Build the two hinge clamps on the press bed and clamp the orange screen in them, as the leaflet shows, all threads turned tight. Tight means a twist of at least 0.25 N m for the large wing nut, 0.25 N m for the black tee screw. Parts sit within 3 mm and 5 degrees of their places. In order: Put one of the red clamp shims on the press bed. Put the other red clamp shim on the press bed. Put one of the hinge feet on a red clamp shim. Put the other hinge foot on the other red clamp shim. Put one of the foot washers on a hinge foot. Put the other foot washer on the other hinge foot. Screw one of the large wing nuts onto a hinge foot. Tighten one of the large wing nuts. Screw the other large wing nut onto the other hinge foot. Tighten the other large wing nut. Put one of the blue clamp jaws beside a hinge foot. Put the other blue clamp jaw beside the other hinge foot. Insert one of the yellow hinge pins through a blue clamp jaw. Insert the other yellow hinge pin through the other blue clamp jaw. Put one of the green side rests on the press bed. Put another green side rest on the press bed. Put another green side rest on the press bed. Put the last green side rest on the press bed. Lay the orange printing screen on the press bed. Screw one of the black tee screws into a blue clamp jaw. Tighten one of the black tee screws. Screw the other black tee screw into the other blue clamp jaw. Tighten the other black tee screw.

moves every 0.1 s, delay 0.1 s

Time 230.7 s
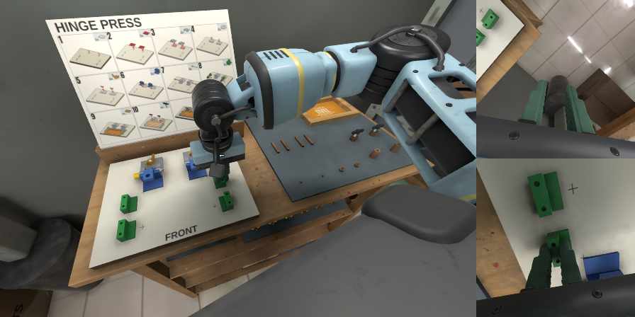C548 R489599318501600500405501469012e564530327 L400548257500600500437500422025e368523193 E474548

R500500500500500500510
hold
hold
hold
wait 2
R500488500
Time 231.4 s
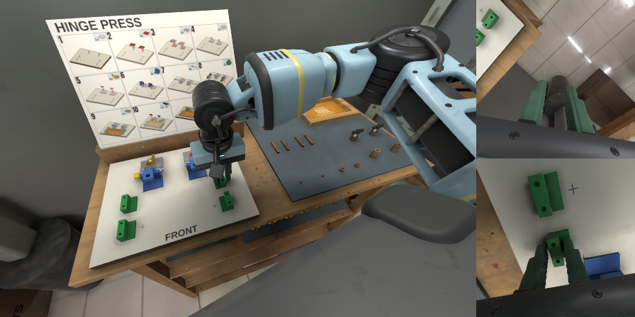C548 R489599318501600500405501469022e564530327 L400548257500600500437500422025e368523193 E474548

R501478501
R507480505500503500500
R516488511500507500500
R528490520500512500500
R538489528500517500503e538496494
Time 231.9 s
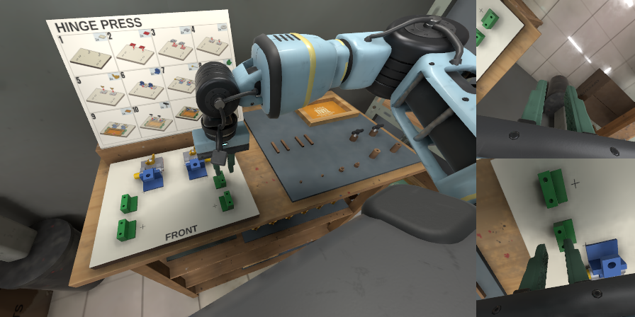C548 R493591320501600500403501474022e568527326 L400548257500600500437500422025e368523194 E474548

R545491533500520500500e545497491
R548495535500521500500e545501489
R550499536500522500500
R550500536500522500500
R550501536500522500500
